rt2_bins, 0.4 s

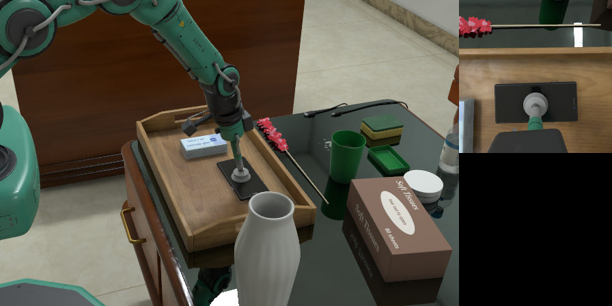R 587 151 15, 24 1 -97, 7 -100 0, 0. Camera 172 -807 775, 31 77 -55, 94 -35 3

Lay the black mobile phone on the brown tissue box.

0 128 128 133 129 127 128 255
